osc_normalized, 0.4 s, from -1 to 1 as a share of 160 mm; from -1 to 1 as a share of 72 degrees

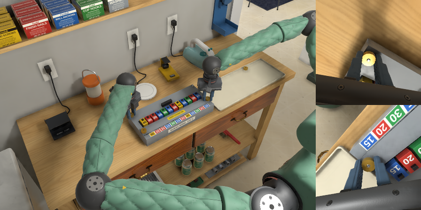R 639 -28 69, 0 0 -100, 55 83 0, 23. L 772 343 68, 0 0 -100, 28 -96 0, 23. Base. Camera -67 719 1066, 59 -37 -72, -56 -83 -3

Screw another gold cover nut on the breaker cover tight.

[-0.002, -0.004, -0.002, -0.001, 0.001, -0.010, 0.40, -0.005, -0.001, 0.000, -0.001, 0.001, -0.014, 0.40, 0.000, 0.000, 0.000]
